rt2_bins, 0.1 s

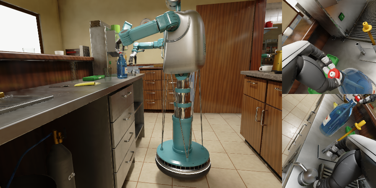R 563 -210 1023, 0 0 -100, 6 100 0, 62, tips 15 8 125, 21 85 125, 4 85 125. L 538 70 1138, 0 0 -100, -98 18 0, 22, tips 15 -25 125, 21 -62 126, 4 -62 126. Base. Camera -274 1358 1026, 43 -89 -18, -90 -43 -4

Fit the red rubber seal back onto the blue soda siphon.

0 128 128 128 128 128 128 90 128 128 128 128 128 128 128 128 128 128 128 125 128 128 128 238 128 128 128 128 128 128 128 128 128 128 128 128
